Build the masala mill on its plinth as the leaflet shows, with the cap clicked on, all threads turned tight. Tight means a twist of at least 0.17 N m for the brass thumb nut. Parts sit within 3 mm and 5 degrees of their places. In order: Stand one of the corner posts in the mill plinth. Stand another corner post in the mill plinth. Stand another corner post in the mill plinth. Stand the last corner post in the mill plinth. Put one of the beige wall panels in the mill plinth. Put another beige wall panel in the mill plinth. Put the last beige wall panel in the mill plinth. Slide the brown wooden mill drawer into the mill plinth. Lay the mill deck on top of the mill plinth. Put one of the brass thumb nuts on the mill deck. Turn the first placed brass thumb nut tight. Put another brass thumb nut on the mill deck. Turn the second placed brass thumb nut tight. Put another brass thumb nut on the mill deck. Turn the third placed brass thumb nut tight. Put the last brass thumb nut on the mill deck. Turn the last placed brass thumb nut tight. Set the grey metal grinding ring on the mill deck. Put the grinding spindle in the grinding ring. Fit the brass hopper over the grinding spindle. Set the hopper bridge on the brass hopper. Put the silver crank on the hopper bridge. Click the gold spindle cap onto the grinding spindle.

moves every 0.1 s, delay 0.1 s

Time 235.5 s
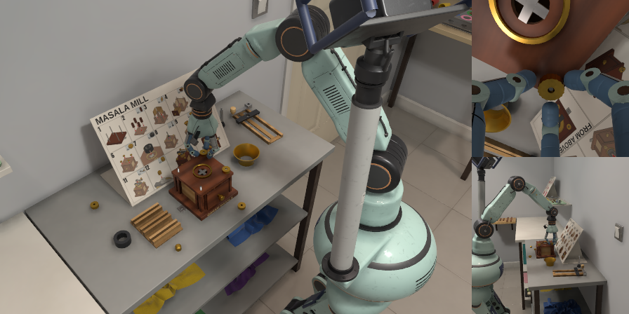C544 R478734502500600500414500551031t500476647i520512646m479512647e540617474

R499500500500442500500
R499500500500443500500
R499500499500442499500
R499500499500443499500
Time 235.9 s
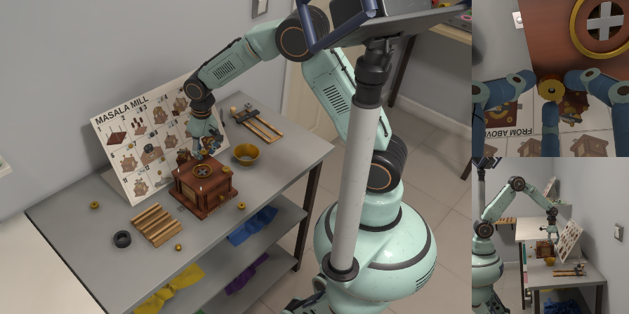C544 R478734502500600500406500467031t500476647i520512646m479512647e540617473

R499500499500443500500
R499500499500443500500
R500500499500442500500
R500500499500442500500
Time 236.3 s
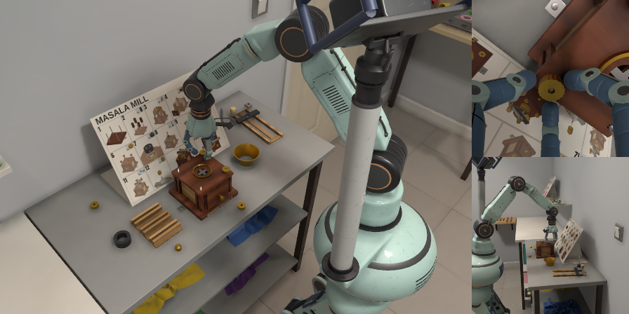C544 R478734502500600500464500407031t500476647i520512646m479512647e539617473

R500500499500442499500
R500501499500443499500
R500501499500447500500
R501500499500452500500t500506500i496498500m505497500
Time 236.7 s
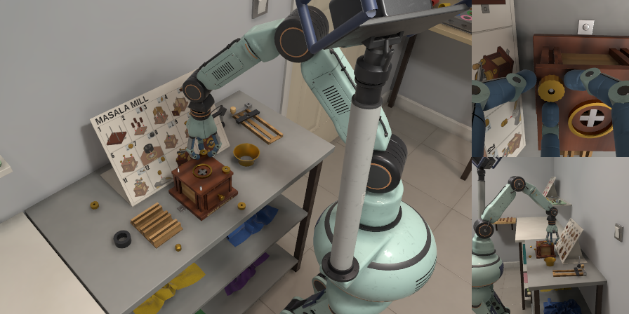C544 R478735501500600500545500411031t500476647i520512646m479512647e539617473

R501500500500461500500
R501500500500472500500t500506500i496498500
R500500500500485500500t500501500i501500500m505497500
Ri501500500m505497500
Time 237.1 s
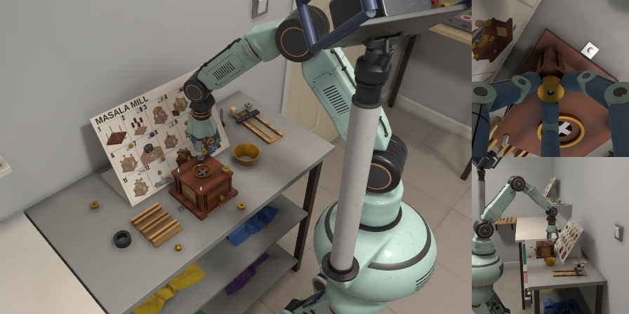C544 R478735501500600500579500438023t500481647i518511647m484509647e540617473

Rt500504499i498498499m503499499
Rt500508497i492495497m506497496
R500500500500502500500t500509496i491495496m506496495
R500500500500511500500t500510495i489494495m509494494
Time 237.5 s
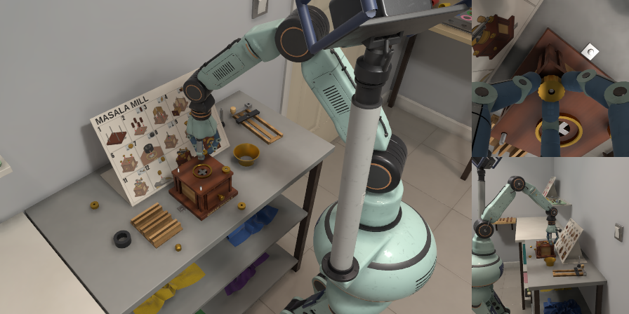C544 R478735501500600500578500438021t500482647i517510646m485509646e540617473

R500499500500521500500t500511495i488493494m511493494
R500499500500533500500t500512494i486492493m512492493
R500499500500543500500m513492493
R500499500500551500500t500513494i485491492m514491492
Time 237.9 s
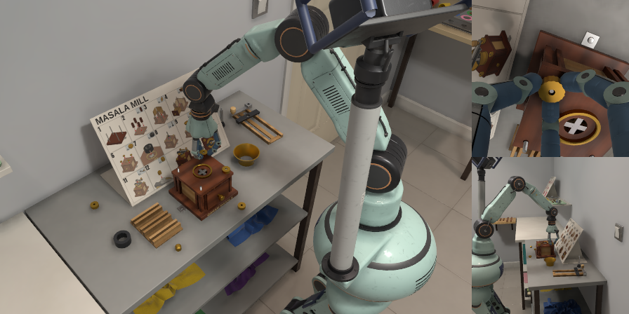C544 R478735502500600500542500409020t500482646i517510646m486508646e539617473

R500499500500556500500t500514493i483490491m515490491
R500499501500557501500t500516493i482489490m517489490
R500499501500558501500
R500499501500558500500i481490490
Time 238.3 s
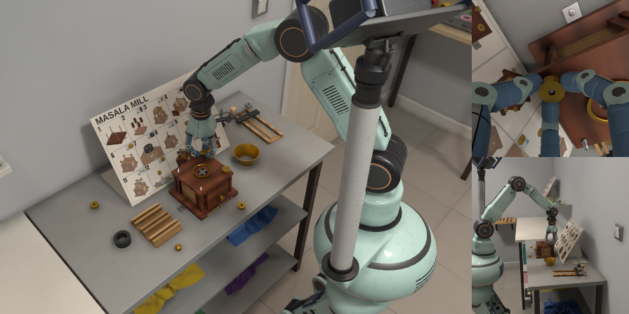C544 R478735502500600500459500409019t500483647i517509646m486508646e539617473

R500499501500557500500t500516492
R500499501500557500500
R500499501500558501500
R500500501501557501500
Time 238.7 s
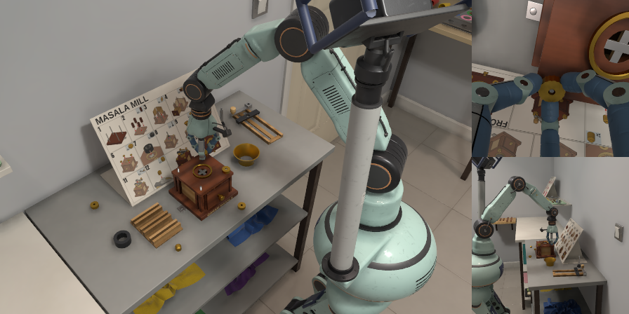C544 R478735502500600500404500472019t500483647i517510646m486507646e539617474

R500499500500558500500
R500499500500558500500i481488489m516491490
R500500501500558500500
R500499501501557501500
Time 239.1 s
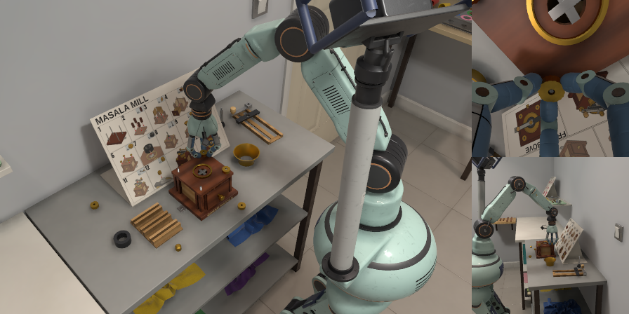C544 R478735502500600500417501555019t500483647i516510646m486506646e539617474

R500499501501557501500
R500500500500558500500
R500500500500557500500
R500499500500557501500i483488489m517492490
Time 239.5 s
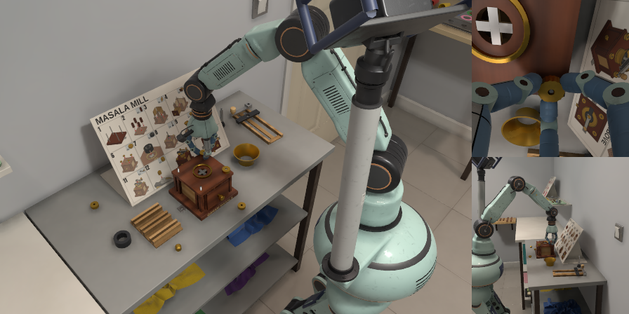C544 R479735502500600500488500599019t500482647i516510646m486506646e540617473

R501499500501557501500
R500500500501557500500
R500500500500558500500
R500499500500558500500
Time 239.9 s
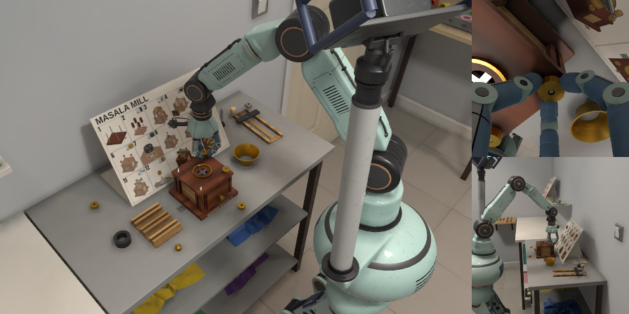C544 R478735501500600500567500574019t500482647i516510646m486507646e540617473

R500499500500558500500
R500500500500553500500
R500500500500548500500t500512494i487490493m513494493
R500499500501538500500t500504498i495497498m505498498
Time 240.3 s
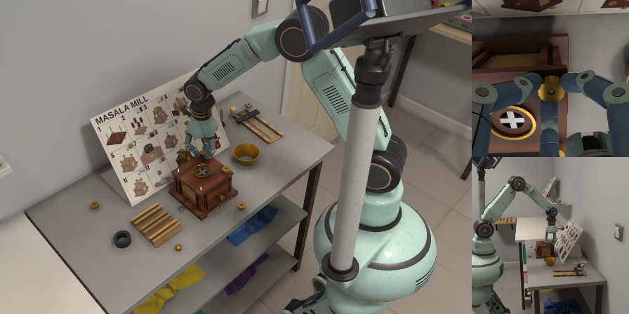C544 R478735501500600500600500503019t500482647i516510646m486507646e539617473

R500499500501526500500t500499500i501501500m499500500
R501500500500505500500t500497500i503502500m497501500
R501500500500484500500t500496500i504503500m496502500
R501500500500467500500
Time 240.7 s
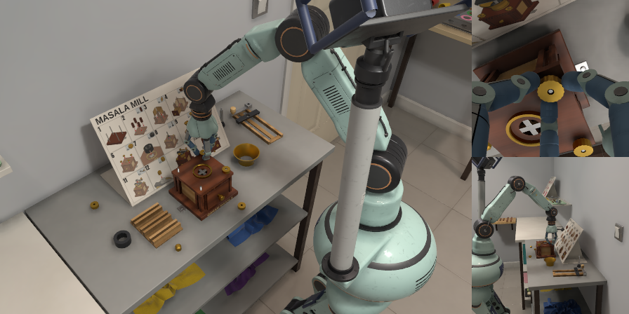C544 R478735501500600500600500492026t500479647i519511646m483508646e540617473

R501500500500456500500t500497500i501500500m497502500
R500499501500449499500m498502500
R500499501500445499500i500499500m498502500
R501500501499443500500
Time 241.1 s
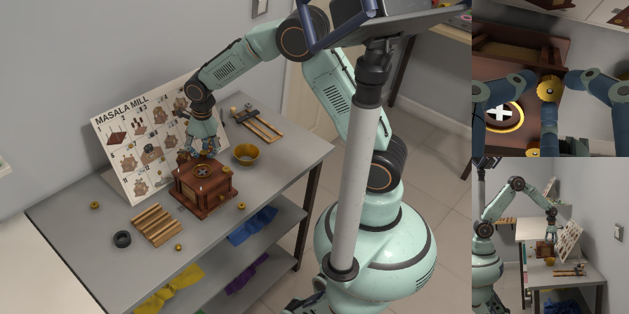C544 R479735501500600500579499561031t500476647i520512646m480510646e540617473

R501500501499442500500
R500500501500443500500m500501500
R500500501500443500500
R500500501500442500500
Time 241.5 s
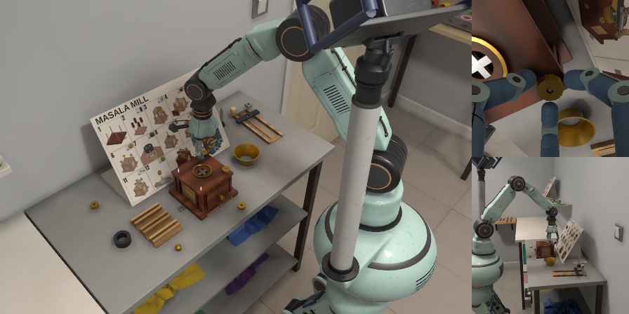C544 R479735502500600500504500600032t500476647i520511646m479512646e540617473

R499500501500443499500
R499500501500443499500
R499500501500442500500
R499499500500443500500
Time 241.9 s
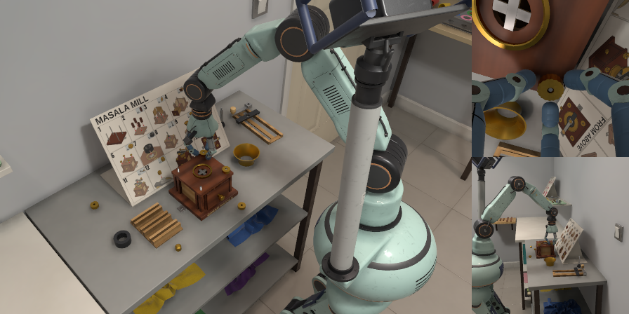C544 R478735502500600500427500568032t500476647i520511646m480512646e540617474

R499499500500443500500
R499500500500442499500
R499501500500442499500
R499500499500443500500
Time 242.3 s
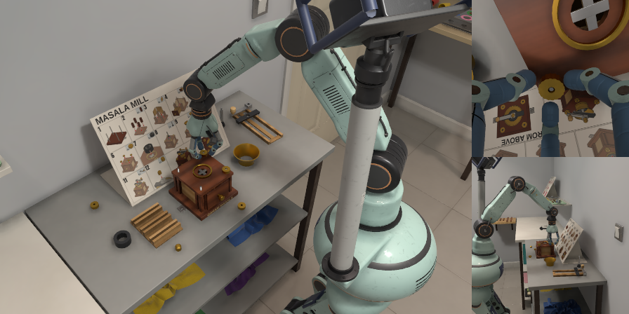C544 R478735502500600500401500488032t500476647i520511646m480512646e539617473

R499500499500443500500
R499500499500442499500
R499500499500442499500
R500500499500442500500
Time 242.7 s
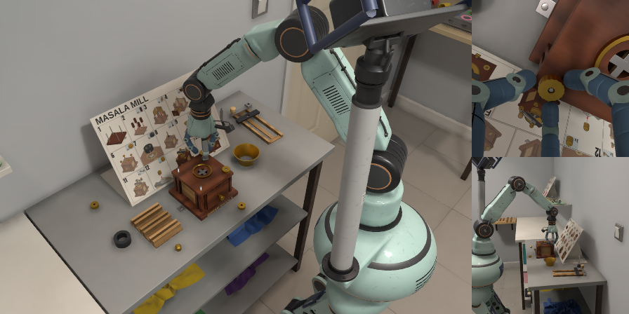C544 R478734502500600500445500417032t500476647i520511646m480512646e539617473

R500501499500443500500
R500501499500443499500
R500500499500443499500
R501500499499447500500
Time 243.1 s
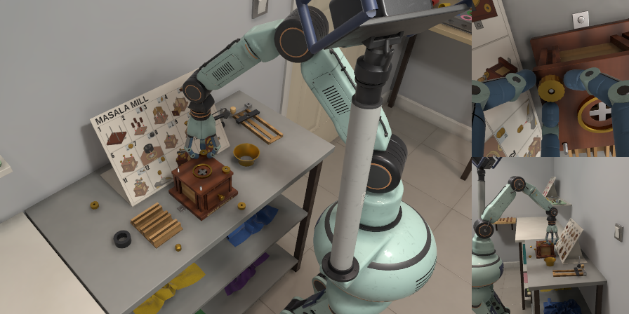C544 R478735501500600500528500404032t500476647i520511646m480512646e539617473

R501500499499452500500t500506499i496498500m504498500
R501500500500461500500
R500500500500472500500t500506500i496498500m504498500
R500500500500485500500t500504500i496498500m504498500
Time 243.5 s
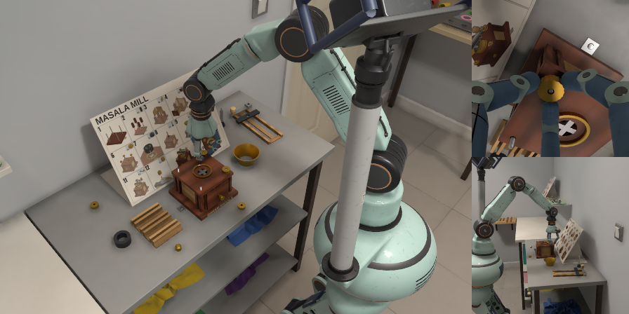C544 R478735501500600500576500435024t500481647i518510647m483510646e539617473

Rt500499500i500499500m504498500
Ri500499500m504497500
Rt500507498i493495497m506496497
R500500500500502500500t500512495i487492493m511493493
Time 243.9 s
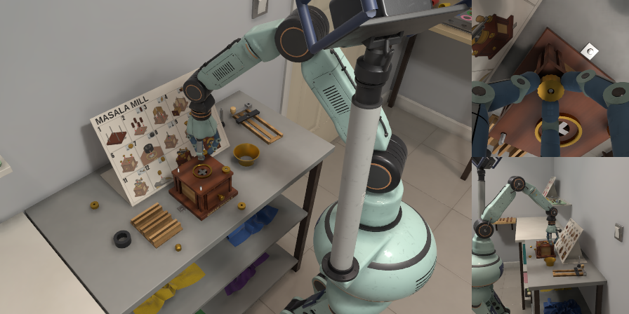C544 R478735501500600500579500439022t500481647i517510647m485508647e539617473

R500500500500510500500
R500500500500521500500t500511495i486491492m512493493
R500500500500534500500
R499500501500544500500
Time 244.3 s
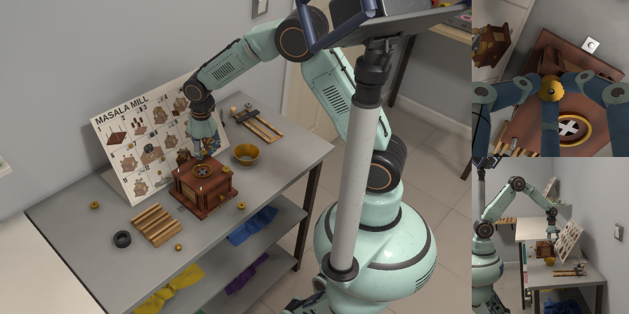C544 R478735501500600500557500418019t500482646i516509646m486508646e539617473

R499500501500551500500t500512495i485492492m513493493
R500500501501556500500t500513494i483491491m515492492
R500500501501558500500t500515493i481490489m516491490
R500499501500558501500i481488489m517490490
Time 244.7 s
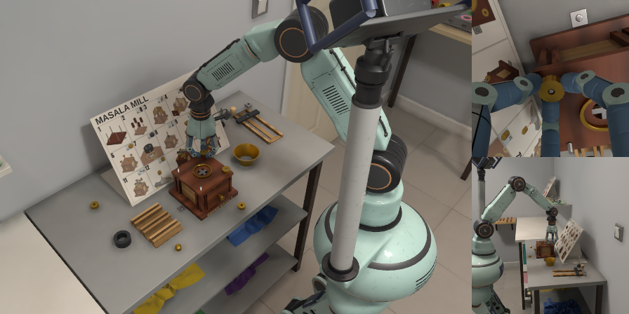C544 R478735502500600501479501402019t500483646i516510646m486508646e539617473

R500499501500558501500
R500499501500558500500
R500499501500558500500
R501500501500558501500
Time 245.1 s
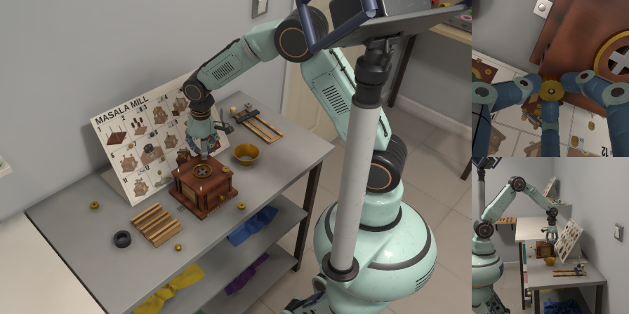C544 R478735502501600500411501454018t500483646i516509646m486508646e539617474

R501499501500558501500
R501499500500558500500i480490489m516492491
R501500500500558500500
R501499500500558500500
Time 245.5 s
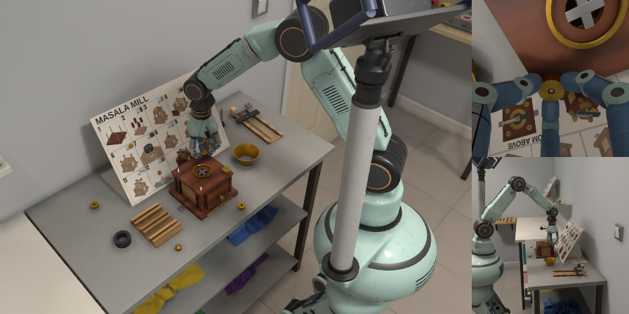C544 R478735502500600500408500538019t500483646i516510646m486508646e539617474

R501499500500558501500
R500499500501558501500t500511495i485493492m510494494
R500499500501558500500i483494492m511493494
R500499500500557500500t500513494i480493490m512491493
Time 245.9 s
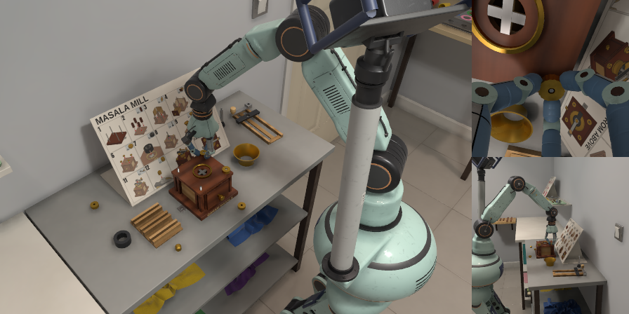C544 R479735502500600500470500595019t500483646i518508647m488510646e540617473

R500499500500554500500t500515493i477493489m513489492
R499499500500549500500t500516492i476493487m513488491
R499500500501540501500i475495488m511488492
R499500501501529501500i474496488
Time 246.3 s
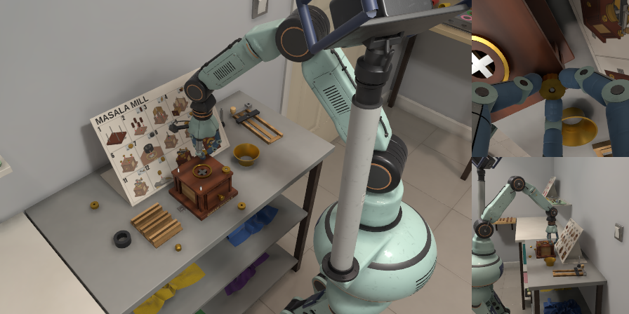C544 R479735501500600500539500592019t500483646i519506646m489511645e540617473

R500499501500516500500i474498488m510485491
Ri475500488m511483490
Ri475501488m511481490
Ri475502488
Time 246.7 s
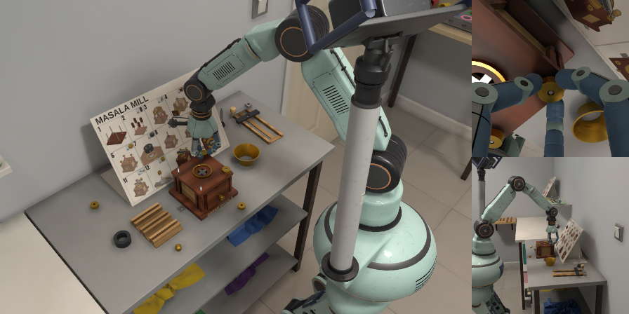C544 R478735501500600500552500586018t500483646i517504646m488513646e540617473

R502499500500503500500i474503488m510480490
R502499500500514500500m509480491
R502499500500524500500
R502499500500518500500t501515492m508478490
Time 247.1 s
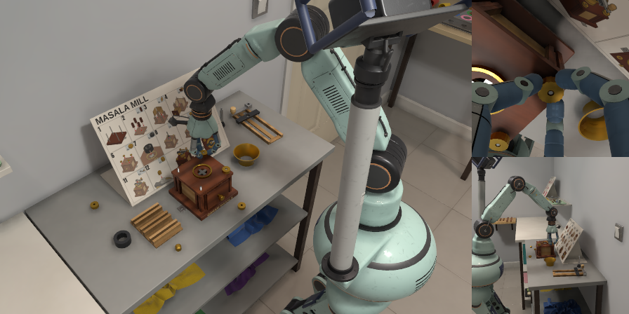C544 R478735501500600500567500574019t500483646i517504646m489513646e540617473

R502499500500507499500
hold
hold
Rt501512494i482497492m508484493
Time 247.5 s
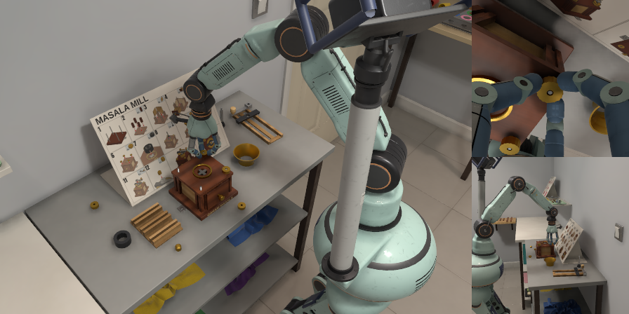C544 R478735502500600500571500571018t500482646i512512646m489512645e540617473

Rt500505498i498495498m502495498
Rt500500499i504496501m499502501
R501500499t500498499i506497500m497503500
Rt500496499i506500500m495503500
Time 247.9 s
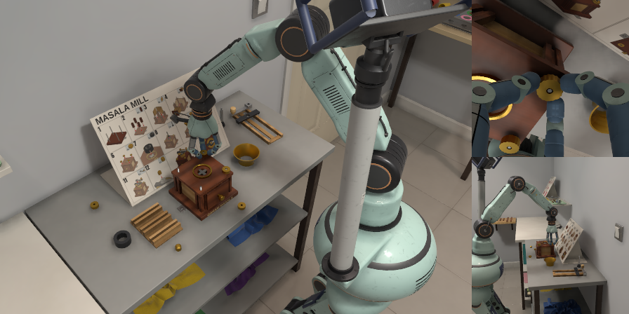C544 R479735501500600500571500570022t500480646i517510647m488513646e540617473

Rt500495500i507500500m492501501
Ri504502500m493499501
Ri502502501m494498501
Ri500502500
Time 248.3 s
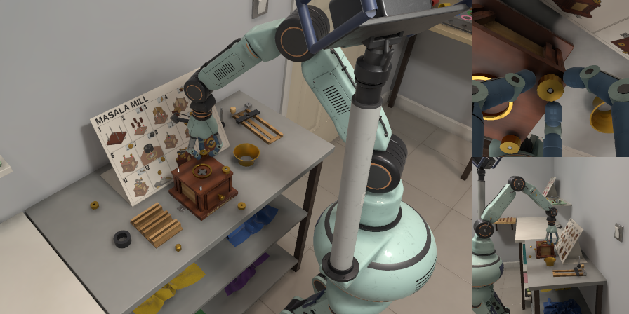C544 R479735501500600500571500570033t500475646i523511647m480513646e540617473

Ri499502500
hold
hold
R501487499500496500500t500494500i505503500m494503500
R504474496500490500500
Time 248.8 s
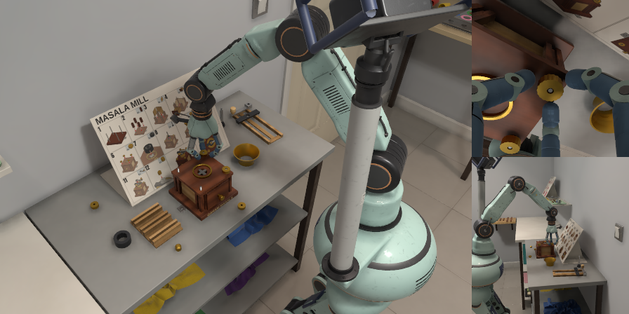C544 R479733501501600500570500572036t500474646i522513647m478513647e541616473

R512470487500478501500
R521475477500467500500
R526483471500462500500
R528492468500462499500
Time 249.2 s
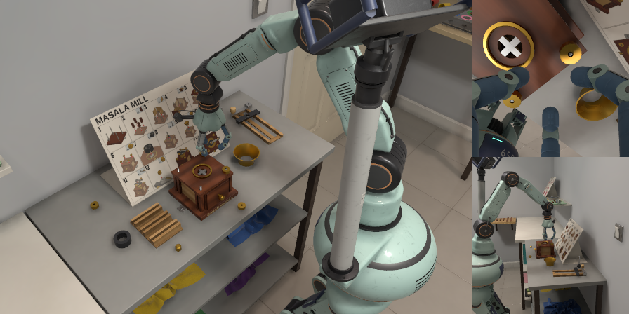C544 R487722493499600500533500594046t500469646i527515647m473516647e551607466

R530498467500461499500
R530503468499462499500
R529511469499462499500
R526520472499462499500
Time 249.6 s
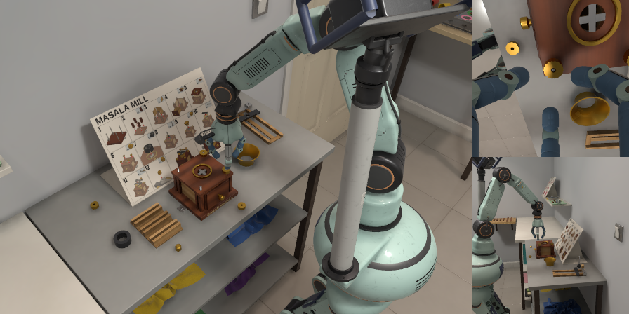C544 R500724479500600500475499597046t500469646i527515647m473516647e561601460

R521529477500461500500
R515535482500462500500
R511540487499462499500
R507542492499462499500
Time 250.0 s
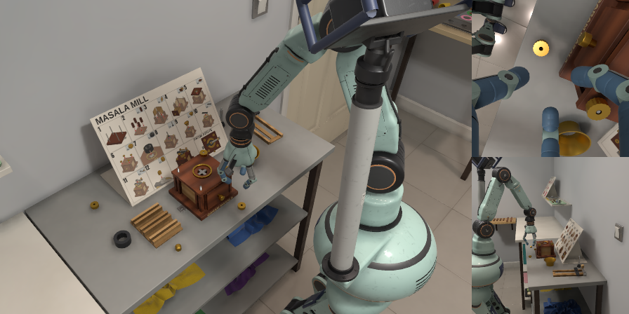C544 R508738470500600500426500567046t500469646i527515647m473516647e555604460

R504539496500468500500
R502532498500475500500
R501518499500486500500
hold
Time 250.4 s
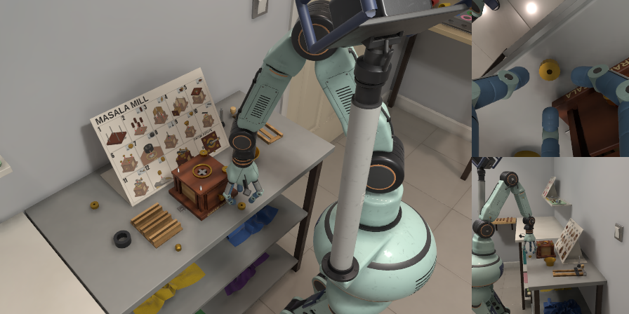C544 R509752469500600500406500535046t500469646i527515647m473516647e545610462

hold
hold
R500508499t500504500i497498500m504498500
R501516499499500500500t500503500i495497499m504497499
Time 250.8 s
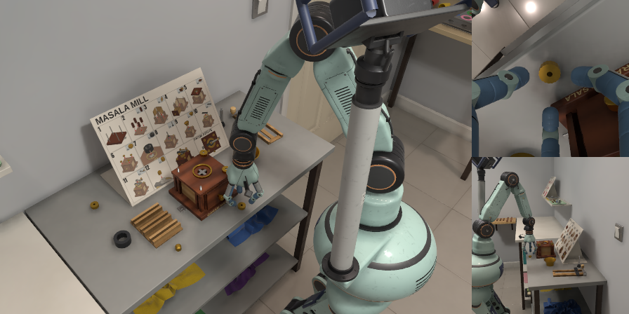C544 R509753469500600500406500535045t500470646i526515647m474515647e543611463

R501519499t500503500i497498500m503498500
R500518500t500503499i495497498m505497498
R500512500t500499500i500501500m500501500
Rt500500501i501501500m500500501
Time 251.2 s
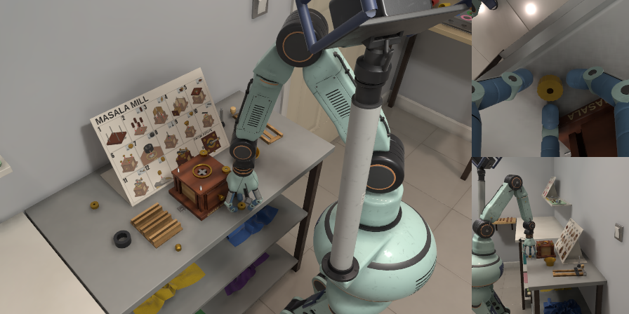C544 R509760469500600499406500535035t500473646i522512646m478513646e538615465

Rt500500501i502501501m498501501
Rt500504501i497498501m503498501
Rt500506500m504497500
Rt500506500i496498500m505497500
Rt500506500i495497500m505497500
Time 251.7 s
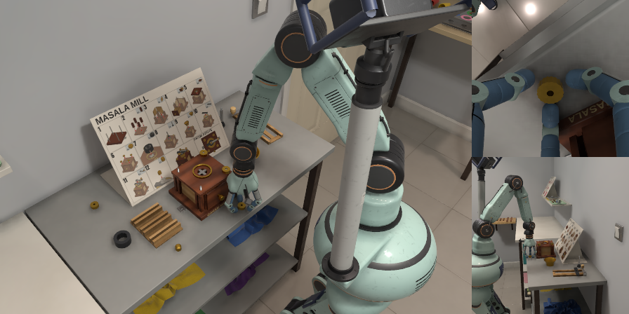C544 R509760469500600499406500535031t500477647i520512647m480512647e538615465

Rt500506500i495497500m505497500
Rt500506500m505497500
Rt500501500i499499500m505497500
Rt500505497i494497497m506497497
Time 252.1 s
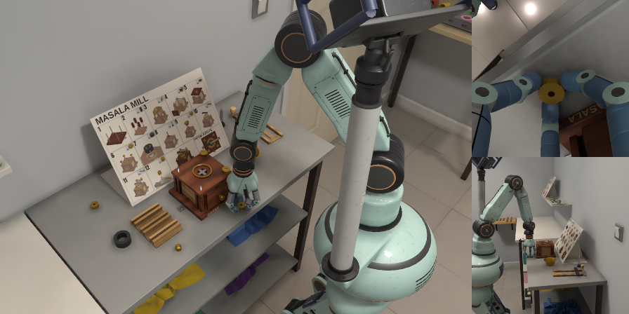C544 R509760469500600500406500535022t500482648i517510647m484510648e538615465

Rt500509495i489494494m510494494
hold
hold
Rm510494495
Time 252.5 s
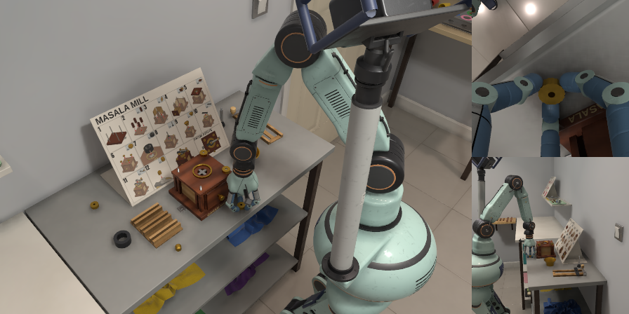C544 R509760469500600499406500535020t500483646i516509646m484509647e538615465

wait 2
R500486500500496500500
R500471500500492500500
R501458500500487500500
R500450500500482500500
